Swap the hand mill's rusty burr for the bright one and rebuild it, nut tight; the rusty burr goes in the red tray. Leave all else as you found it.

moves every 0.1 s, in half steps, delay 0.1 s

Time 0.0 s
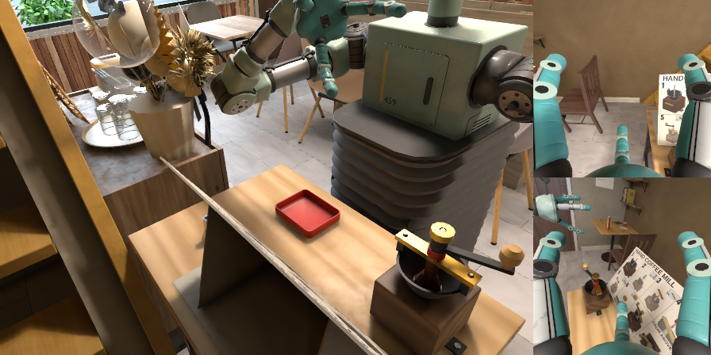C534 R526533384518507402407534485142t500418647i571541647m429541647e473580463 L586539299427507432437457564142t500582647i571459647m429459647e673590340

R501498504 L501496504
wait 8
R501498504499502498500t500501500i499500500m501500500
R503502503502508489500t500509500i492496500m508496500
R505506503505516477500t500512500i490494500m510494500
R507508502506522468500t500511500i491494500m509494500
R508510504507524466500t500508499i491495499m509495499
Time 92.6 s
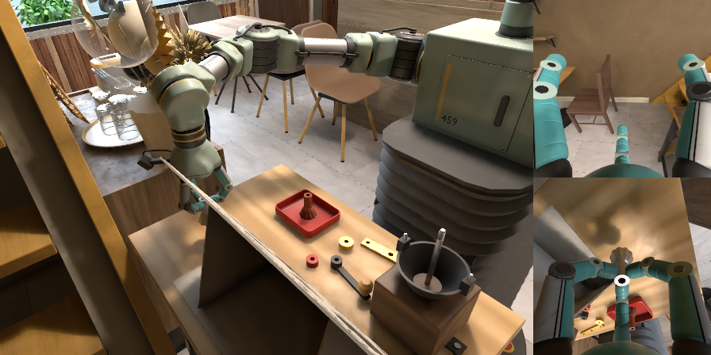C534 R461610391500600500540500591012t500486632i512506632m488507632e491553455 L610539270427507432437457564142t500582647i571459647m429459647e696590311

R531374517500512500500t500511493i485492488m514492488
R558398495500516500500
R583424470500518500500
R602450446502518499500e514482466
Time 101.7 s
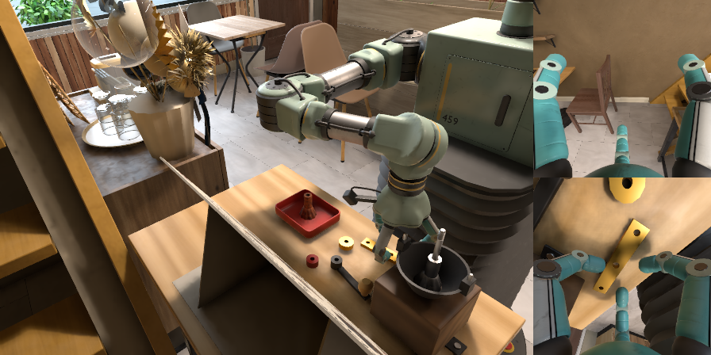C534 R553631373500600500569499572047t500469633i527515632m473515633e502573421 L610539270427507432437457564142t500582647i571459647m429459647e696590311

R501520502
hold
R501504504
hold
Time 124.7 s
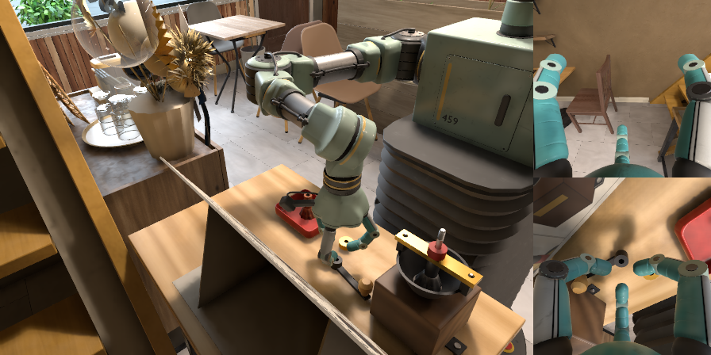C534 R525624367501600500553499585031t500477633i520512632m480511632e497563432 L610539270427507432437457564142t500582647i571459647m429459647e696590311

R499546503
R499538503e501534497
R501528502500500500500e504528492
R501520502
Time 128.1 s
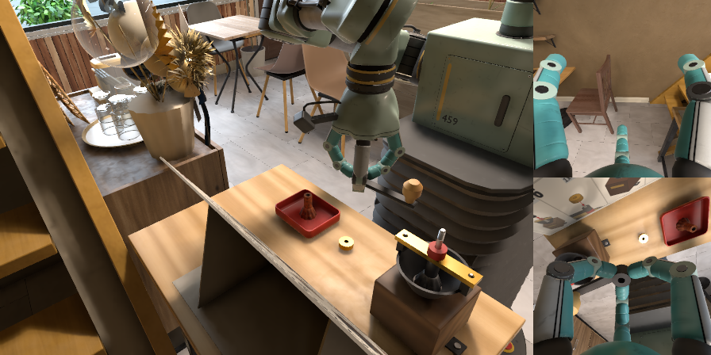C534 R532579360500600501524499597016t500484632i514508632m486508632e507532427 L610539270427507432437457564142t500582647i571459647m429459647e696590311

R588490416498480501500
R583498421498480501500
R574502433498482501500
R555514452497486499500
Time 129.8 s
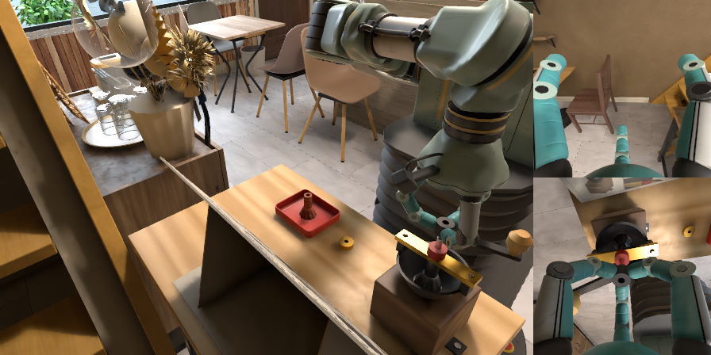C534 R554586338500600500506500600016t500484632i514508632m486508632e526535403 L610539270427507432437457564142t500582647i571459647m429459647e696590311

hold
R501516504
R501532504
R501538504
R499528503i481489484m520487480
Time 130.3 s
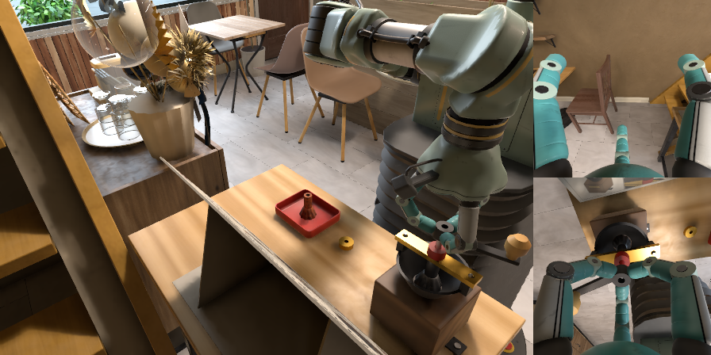C534 R554589338500600500506500600016t500484632i514508632m486508632e525537403 L610539270427507432437457564142t500582647i571459647m429459647e696590311

R501516502
hold
hold
hold
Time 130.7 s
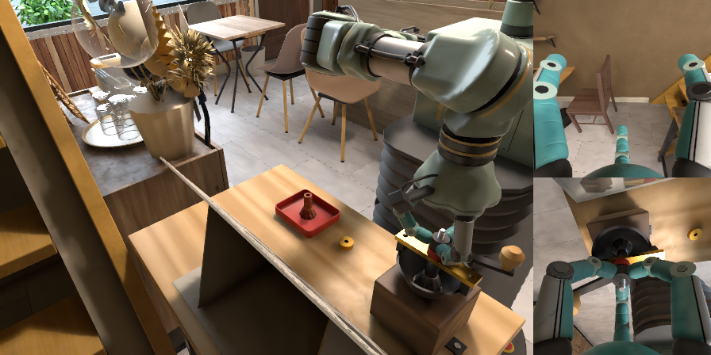C534 R554593338500600500506500600016t500484632i514508632m486508632e524539402 L610539270427507432437457564142t500582647i571459647m429459647e696590311

Rt500512492i485491489m516489486
Rt500504497i494497497m506496496
Rt500499500i501500500m499500500
Rt500498500i502501500m498501500
Rt500496500i503502500m497502500
Rt500496500i503502500m497502500
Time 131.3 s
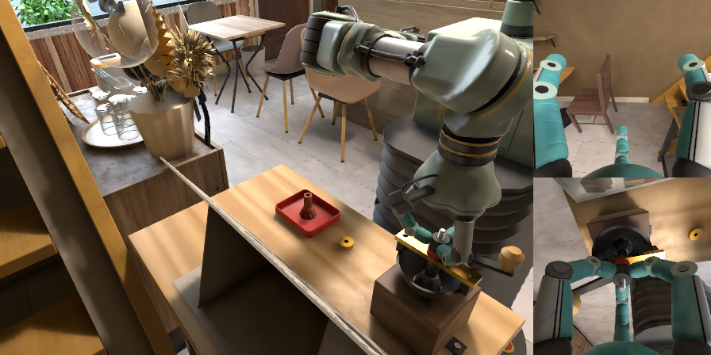C534 R554593338500600500506500600019t500483632i515509632m485509633e524539402 L610539270427507432437457564142t500582647i571459647m429459647e696590311

Rt500491500i508505500m492505500
Rm493504500
Ri505503500
hold
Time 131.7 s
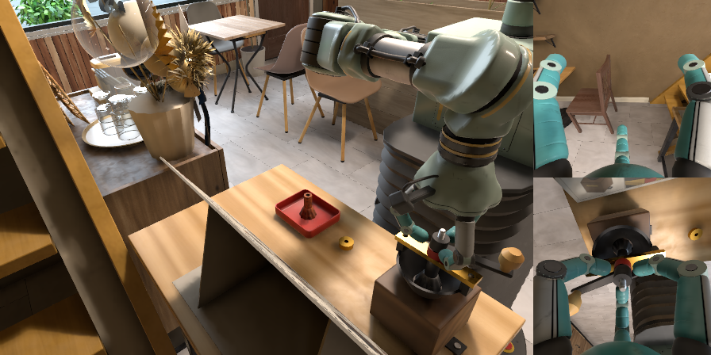C534 R554593338501600500506500600034t500475632i521513632m479512633e524539402 L610539270427507432437457564142t500582647i571459647m429459647e696590311

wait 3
R499496504
hold
hold
R501490504
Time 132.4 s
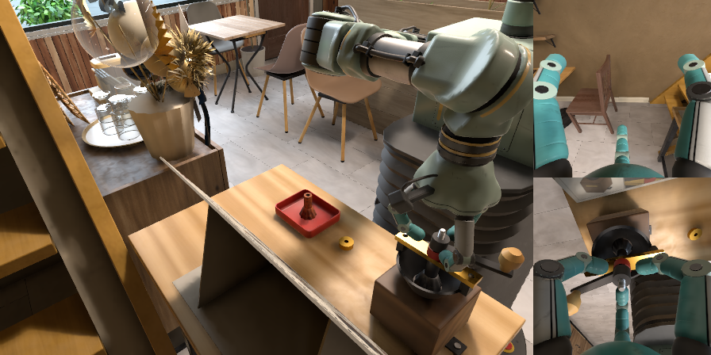C534 R554593338501600500506500600038t500473632i523514632m477514633e524539403 L610539270427507432437457564142t500582647i571459647m429459647e696590311

R501468504
R501442504500498500500
R497424510500496500500
R494422519500492500500
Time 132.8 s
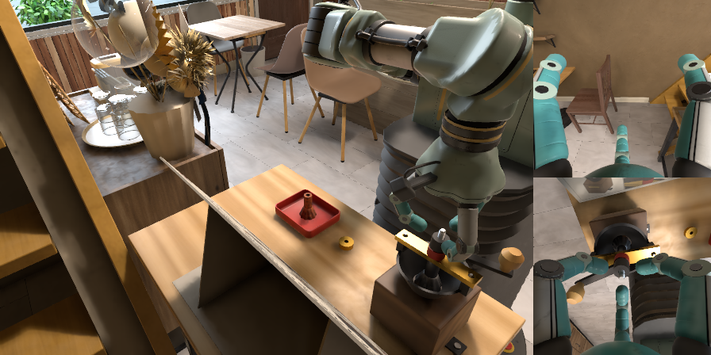C534 R553587338500600500505500600038t500473632i523514632m477514633e525536403 L610539270427507432437457564142t500582647i571459647m429459647e696590311

R481442538500484500500e489468529
R470468561500476500500e460486545
R458500582500472500500
R451520593500474500500
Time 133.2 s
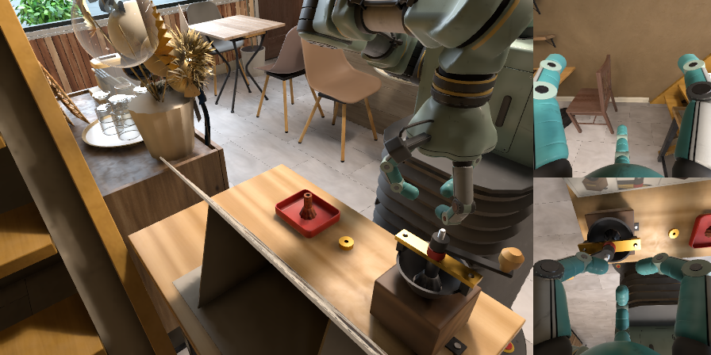C534 R550578345500600500495500600038t500473632i523514632m477514633e524530408 L610539270427507432437457564142t500582647i571459647m429459647e696590311

R455540587500472500500
R464556574500468500500
R469574563502466499500
R471588563502466499500
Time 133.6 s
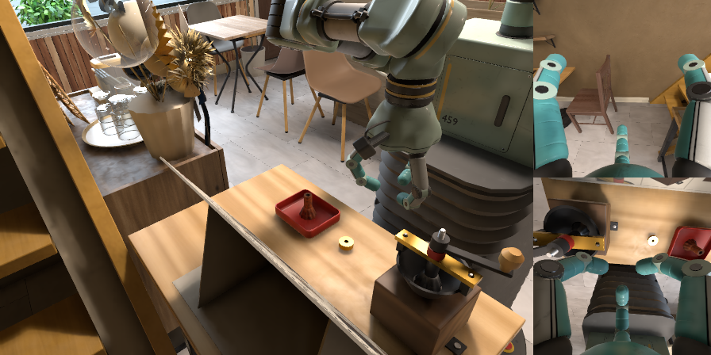C534 R542586360500600500476500597038t500473632i523514632m477514633e510533421 L610539270427507432437457564142t500582647i571459647m429459647e696590311

R467596566500468500500
R467596566500468500500
R468590561500468500500
R474582555500468500500
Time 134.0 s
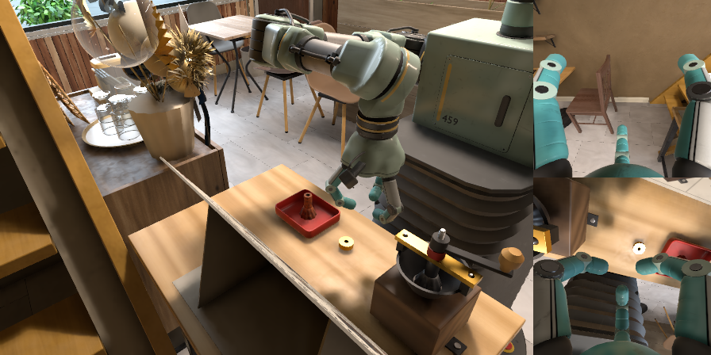C534 R536603371500600500457500590038t500473632i523514632m477514633e501544430 L610539270427507432437457564142t500582647i571459647m429459647e696590311

R477576546500470500500
R483574537500474500500
R487570525500480500500
R493562517500486500500e490550508
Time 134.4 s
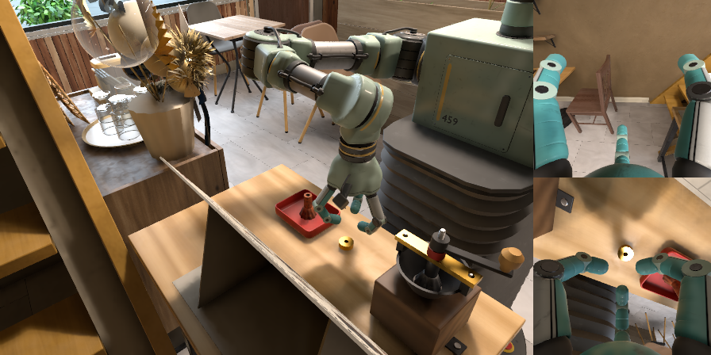C534 R532618378500600500441500581038t500473632i523514632m477514633e496552438 L610539270427507432437457564142t500582647i571459647m429459647e696590311

R497540510e494536502
hold
hold
hold
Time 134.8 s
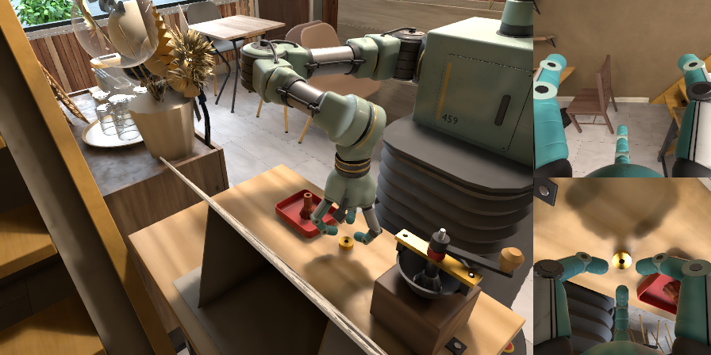C534 R531625380500600500438500578038t500473632i523514632m477514633e494559439 L610539270427507432437457564142t500582647i571459647m429459647e696590311

R501518502
R501538502
R501546502
R501538502
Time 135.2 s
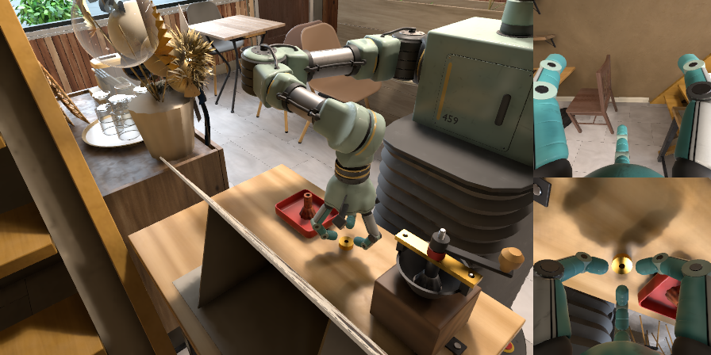C534 R532629380500600500438500579038t500473632i523514632m477514633e494561439 L610539270427507432437457564142t500582647i571459647m429459647e696590311

R501528502
R501520502
R501510502
hold
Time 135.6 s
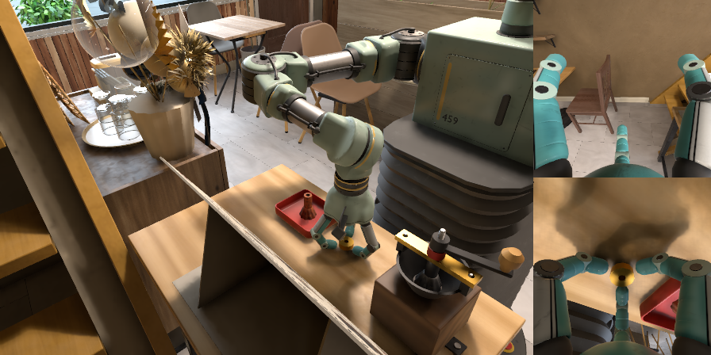C534 R532634379500600500438500579038t500473632i523514632m477514633e494565438 L610539270427507432437457564142t500582647i571459647m429459647e696590311

hold
hold
Rt500506500i496498500m504497500
hold
Rm504498500
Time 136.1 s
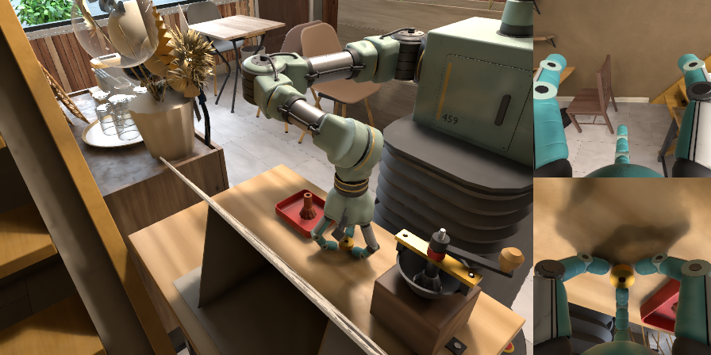C534 R532635379500600500438500579034t500475632i522513632m478512633e494565438 L610539270427507432437457564142t500582647i571459647m429459647e696590311

Rt500503500i496498500m505498500
Rt500502500i496498500m505498500
Rt500503500i496497500m504497500
Rt500500499i498498499m502498498
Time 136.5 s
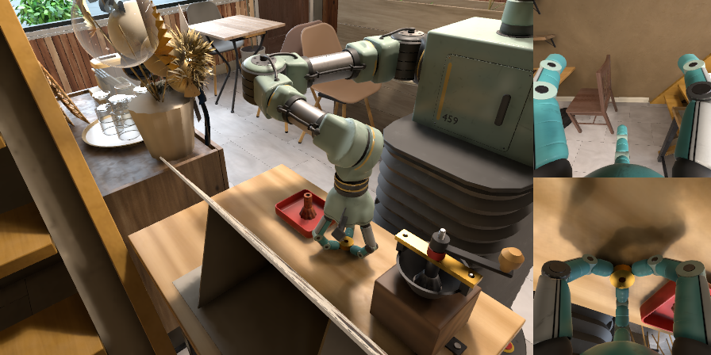C534 R532635379500600500438500579026t500479633i519511633m482510633e494565438 L610539270427507432437457564142t500582647i571459647m429459647e696590311

Rt500504497i493495495m508495494
Rt500508494i487493491m513493490
Rt500510494i486493490m514493490
R501492502t500507496i489495494m510495494
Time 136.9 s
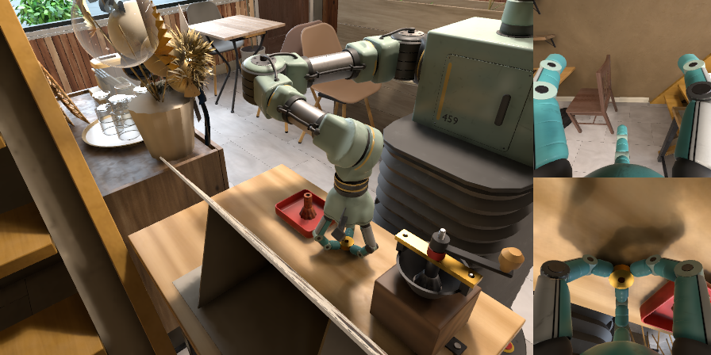C534 R532635379500600500438500579023t500480631i517509631m484509631e494565438 L610539270427507432437457564142t500582647i571459647m429459647e696590311

R501482502t500505497i492496495m508496495
R501462502500496500500
R501442502500492500500
R503422497500484500500
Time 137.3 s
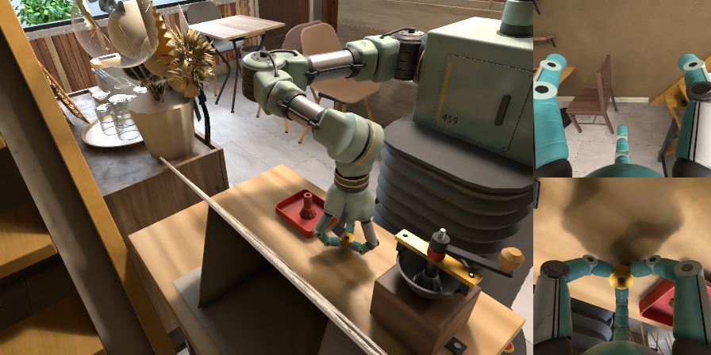C534 R532631379500600500437500578024t500480631i517510631m483509631e494564438 L610539270427507432437457564142t500582647i571459647m429459647e696590311

R510410486500472500500
R513418481500462500500t500506497i491495495m509495495
R511442484500456500500t500507497i490495494m510494494
R510464486500454500500t500508496i488494493m512493493
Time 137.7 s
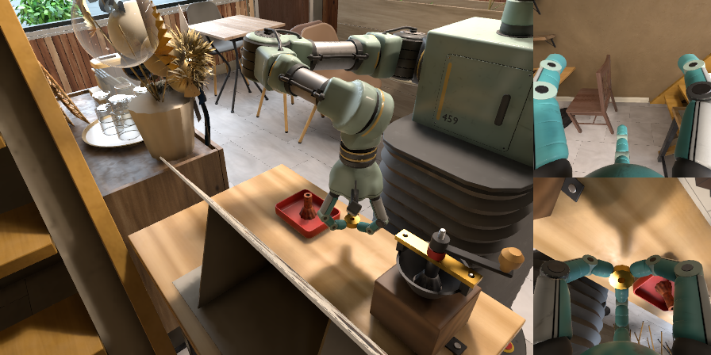C534 R533617377500600500424500565024t500480631i517509631m483509631e496553437 L610539270427507432437457564142t500582647i571459647m429459647e696590311

R511470484500454500500t500509495i488494492m512493492
R514466478500456500500
R516458473500456500500
R519452470500454500500
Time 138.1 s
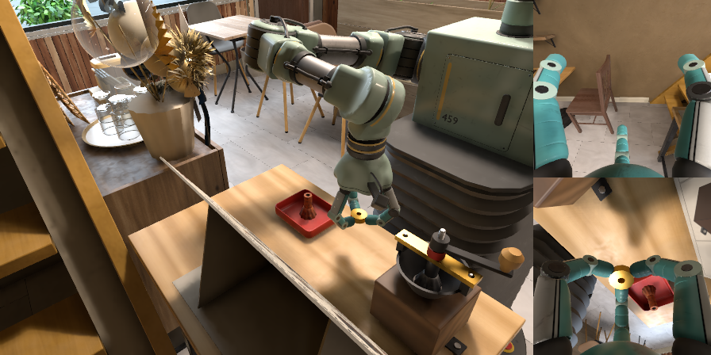C534 R535611373500600501409500542023t500480631i517510631m483509632e498547433 L610539270427507432437457564142t500582647i571459647m429459647e696590311

R519450468498454501500
R518450466498454501500
R519450468500454500500
R521450468500454500500
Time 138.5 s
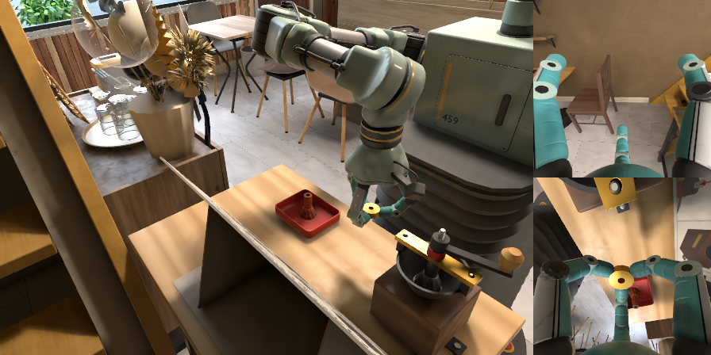C534 R538603367500600500401500514023t500480631i517510631m483509632e503540428 L610539270427507432437457564142t500582647i571459647m429459647e696590311

R521450468500456500500
R521450468500456500500
R519450468500454500500
R519450468499454498500
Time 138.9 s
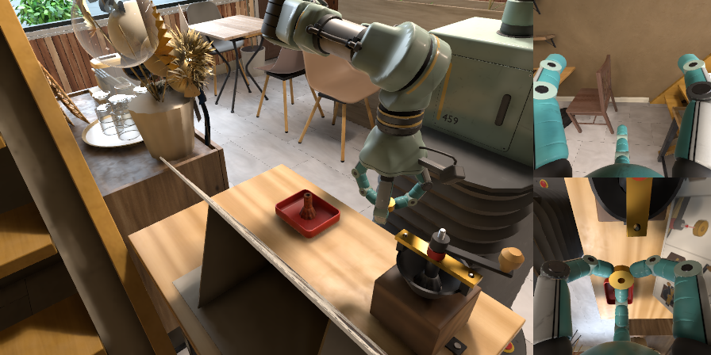C534 R542594360500600501401500486023t500480631i517510631m483509632e509533423 L610539270427507432437457564142t500582647i571459647m429459647e696590311

R519450468497454499500
R519452468498454501500
R519454470498454501500
R516458473500456500500
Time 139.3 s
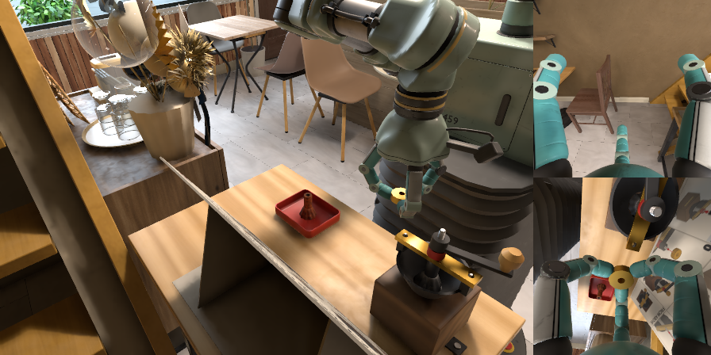C534 R545586354500600500409500458023t500480631i517510631m483509632e515527419 L610539270427507432437457564142t500582647i571459647m429459647e696590311

R516466478500456500500
R518472471500454500500
R527474455500454500500
R533478447500456500500
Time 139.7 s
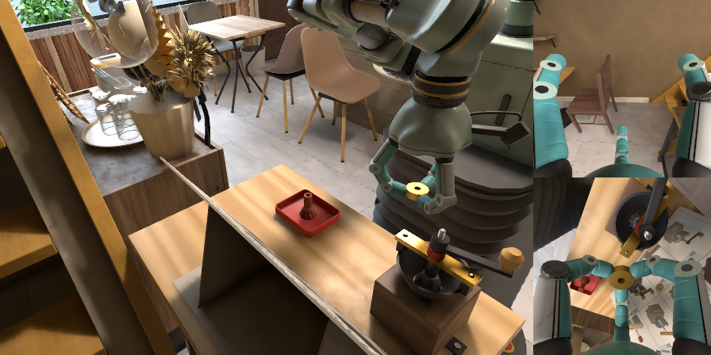C534 R548580349500600500424500435023t500480631i517510631m483509632e521523415 L610539270427507432437457564142t500582647i571459647m429459647e696590311

R530488452498456501500
R522504465498456501500
R513522477498458501500
R509528484500468500500
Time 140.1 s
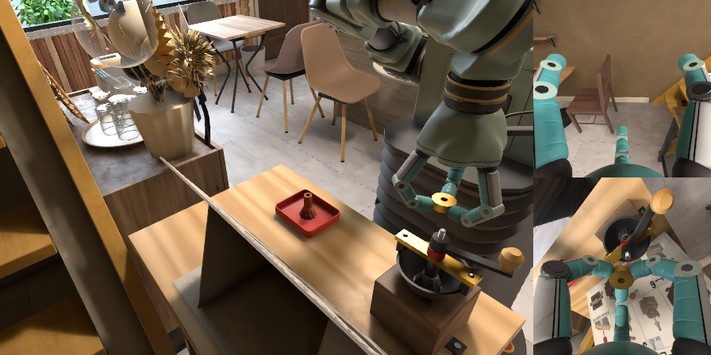C534 R553579340500600500445500417023t500480631i517510631m483509632e529523407 L610539270427507432437456564142t500582647i571459647m429459647e696590311

hold
hold
hold
hold
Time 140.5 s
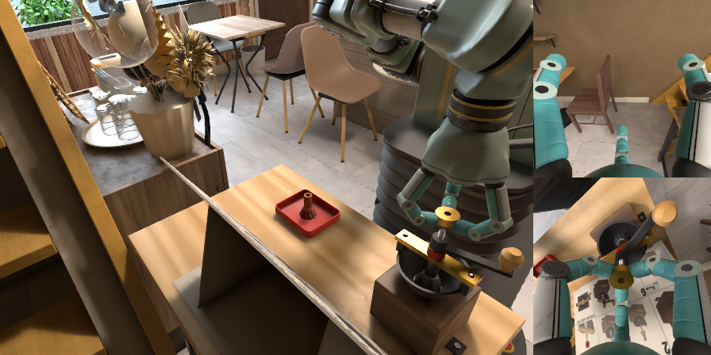C534 R554583338500600500454500411023t500480631i517510631m483509632e531525405 L610539270427507432437457564142t500582647i571459647m429459647e696590311

hold
R499508504
R501520502
R501524502
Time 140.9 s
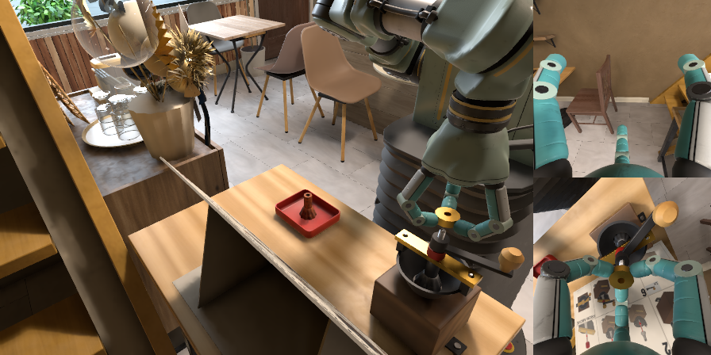C534 R554584338500600500454500411023t500480631i517510631m483509632e530526405 L610539270427507432437457564142t500582647i571459647m429459647e696590311

R501518502
R501510504t500505497i493496496m509495495
hold
hold
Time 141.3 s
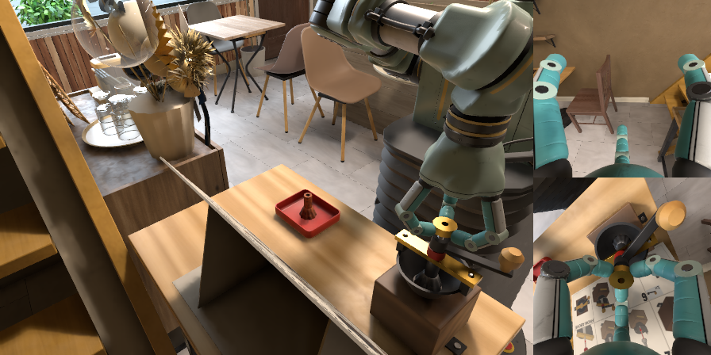C534 R554587338500600500454500411023t500480631i517510631m483509632e529528404 L610539270427507432437457564142t500582647i571459647m429459647e696590311

hold
R501502504
R501508504500502500500
R501508504500514500500e498516494
R501502504500534500500
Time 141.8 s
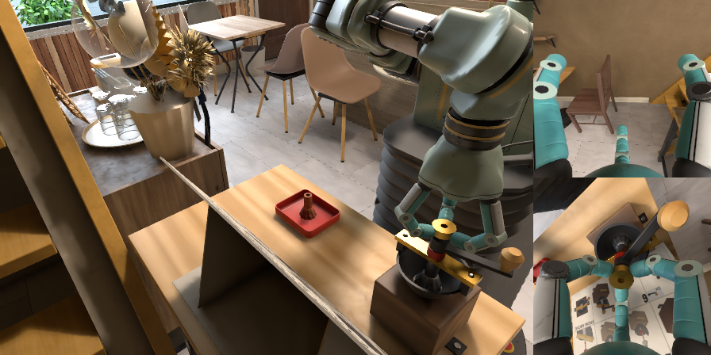C534 R554588338500600500453500412024t500480631i517510631m483509632e529528404 L610539270427507432437457564142t500582647i571459647m429459647e696590311

R501498504500570500500t500506497i492495495
R501498504500600500500t500507496i490495494m510494493
R501500504500620500500t500508496i488494493m512493492
R501500504500626500500t500507496i490495494m510493493
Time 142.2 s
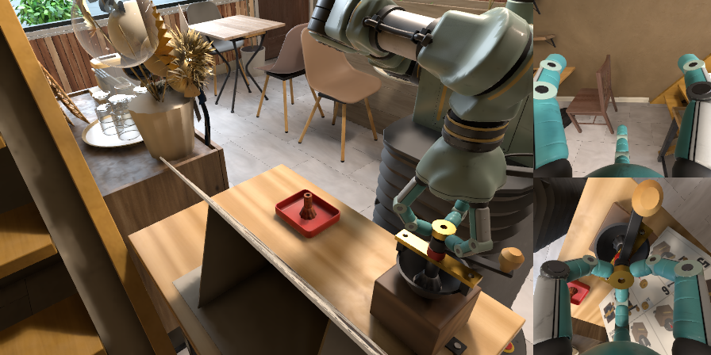C534 R554588338500600501419500441023t500480631i517509631m483509632e529530404 L610539270427507432437457564142t500582647i571459647m429459647e696590311

R501498504500626500500t500508496i489494493m511493492
R501498502500626500500i488494493m512492492e498514494
R499498504498628501500
R499498504499628503500
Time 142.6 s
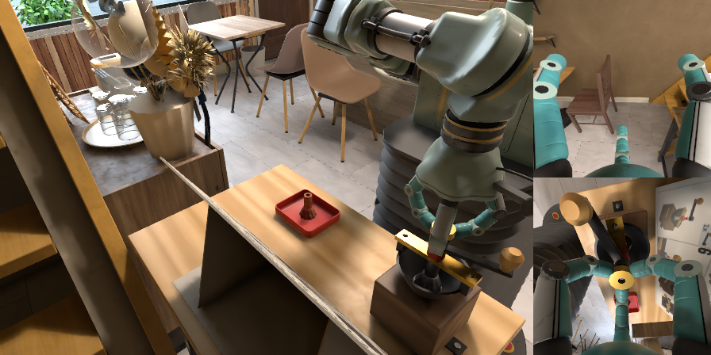C534 R554589338501600501401500515023t500480631i517509631m483509631e528531404 L610539270427507432437457564142t500582647i571459647m429459647e696590311

R499498504501628502500
R501498504500628500500
R499498504500628500500
R499498504500628500500e496518495
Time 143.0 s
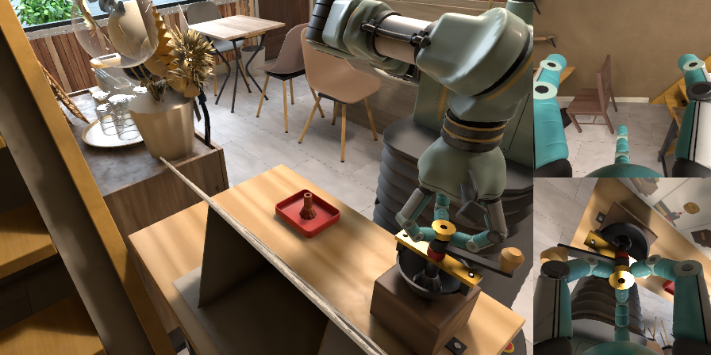C534 R554589338500600500441500581023t500480631i517509631m484509631e527532404 L610539270427507432437457564142t500582647i571459647m429459647e696590311

R499498504500628500500
R501498504500628500500
R501498504500626500500
R501498504500626500500
